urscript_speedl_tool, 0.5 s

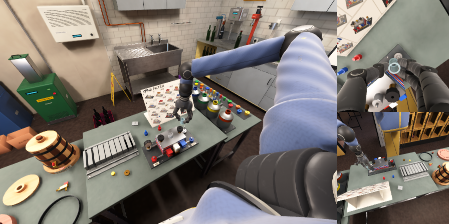R 97 625 612, 0 100 0, 96 0 -29, 19, tips 0 -20 176, 15 21 178, -15 21 177. Base. Camera 776, 0 67 74, 100 0 0

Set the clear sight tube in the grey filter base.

speedl(in_tool([-0.002, 0.033, 0.027, 0.00, 0.01, -0.05]), a=5)
rq_move(249)
set_thumb([0.000, 0.000, 0.000])
set_index([0.000, 0.000, 0.000])
set_middle([0.000, 0.000, 0.000])
set_base([0.000, 0.000, 0.000])
